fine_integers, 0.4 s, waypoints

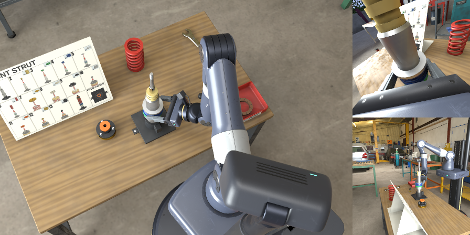R 483 -30 153, 78 51 -37, 55 -84 0, 74. Base. Camera -39 360 1584, 28 -28 -92, -64 -77 4
48329,-3035,15337,-22717,-6765,-15325,7412,0,0,0

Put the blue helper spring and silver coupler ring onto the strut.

48394,-3009,15432,-22727,-6829,-15387,9212,-7,-31,0
